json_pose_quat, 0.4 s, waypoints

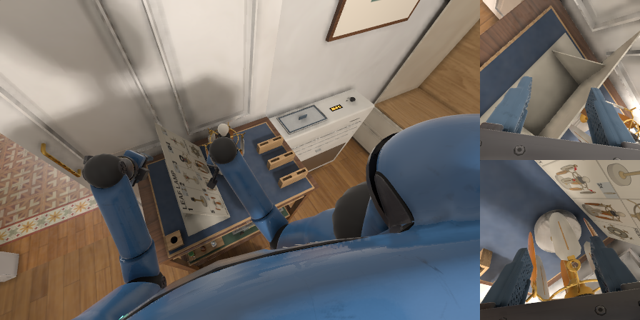R 478 -117 1115, 36 -4 -93, 50 85 16, 68. L 526 137 1198, 54 -10 -84, 55 -71 44, 64. Base. Camera 97 -26 1757, 49 -22 -84, -40 -92 0
{"right": {"position": [0.478, -0.117, 1.115], "rotation": [0.181, 0.274, 0.944, 0.032], "gripper": 0.068}, "left": {"position": [0.526, 0.137, 1.198], "rotation": [0.149, 0.893, 0.349, 0.242], "gripper": 0.064}, "base": [0.000, 0.000, 0.000]}

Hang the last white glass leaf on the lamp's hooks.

{"right": {"position": [0.392, -0.105, 1.117], "rotation": [0.174, 0.265, 0.940, 0.124], "gripper": 0.094}, "left": {"position": [0.524, 0.136, 1.199], "rotation": [0.149, 0.893, 0.349, 0.243]}}
